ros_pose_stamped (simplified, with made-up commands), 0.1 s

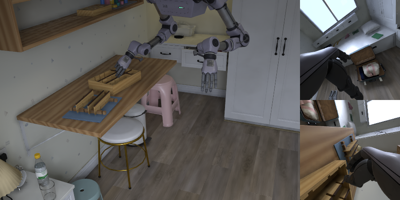R 286 -320 999, 31 -53 -79, 86 51 -1, 16, tips 15 31 124, 22 62 125, 5 62 125, -11 40 66, -27 37 60. L 306 367 1100, 7 -2 -100, -86 -51 -5, 96, tips 15 12 123, 26 -105 124, 5 -106 125, -16 -106 122, -40 -102 103. Base. Camera 1596 1148 1757, -66 -60 -44, -66 75 -4
right_pose: {position: {x: 0.2855, y: -0.3201, z: 0.9994}, orientation: {x: 0.469, y: 0.823, z: -0.161, w: 0.278}}
right_gripper: {position: 0.0161}
right_thumb: {thumb_x: 0.0146, thumb_y: 0.0312, thumb_z: 0.1242}
right_index: {index_x: 0.0218, index_y: 0.0624, index_z: 0.1249}
right_middle: {middle_x: 0.0050, middle_y: 0.0622, middle_z: 0.1253}
right_ring: {ring_x: -0.0113, ring_y: 0.0398, ring_z: 0.0655}
right_little: {little_x: -0.0269, little_y: 0.0372, little_z: 0.0596}
left_pose: {position: {x: 0.3060, y: 0.3674, z: 1.0996}, orientation: {x: -0.870, y: 0.493, z: -0.034, w: 0.009}}
left_gripper: {position: 0.0960}
left_thumb: {thumb_x: 0.0150, thumb_y: 0.0120, thumb_z: 0.1231}
left_index: {index_x: 0.0259, index_y: -0.1054, index_z: 0.1244}
left_middle: {middle_x: 0.0050, middle_y: -0.1062, middle_z: 0.1253}
left_ring: {ring_x: -0.0161, ring_y: -0.1063, ring_z: 0.1217}
left_little: {little_x: -0.0397, little_y: -0.1020, little_z: 0.1032}
base: {forward: 0.0000, left: 0.0000, turn_left: 0.000}

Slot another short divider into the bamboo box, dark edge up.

right_pose: {position: {x: 0.2880, y: -0.3190, z: 0.9994}, orientation: {x: 0.460, y: 0.828, z: -0.158, w: 0.280}}
right_gripper: {position: 0.0160}
right_thumb: {thumb_x: 0.0153, thumb_y: 0.0307, thumb_z: 0.1240}
right_index: {index_x: 0.0218, index_y: 0.0627, index_z: 0.1258}
right_middle: {middle_x: 0.0050, middle_y: 0.0618, middle_z: 0.1249}
right_ring: {ring_x: -0.0114, ring_y: 0.0399, ring_z: 0.0648}
right_little: {little_x: -0.0270, little_y: 0.0372, little_z: 0.0597}
base: {forward: 0.0001, left: 0.0000, turn_left: 0.001}
